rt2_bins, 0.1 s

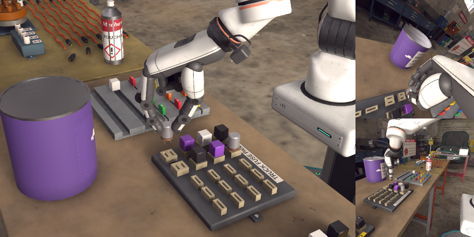R 649 102 84, 5 -5 -100, 73 -68 7, 13, tips 22 50 176, 34 83 178, 9 86 177, -15 61 79, -31 60 72. Base. Camera 1000 734 532, -43 -74 -52, -87 50 2

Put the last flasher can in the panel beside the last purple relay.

0 128 129 123 128 128 128 255 128 128 128 128 128 128 128 128 128 128 128 128 128 128 128 128 128 128
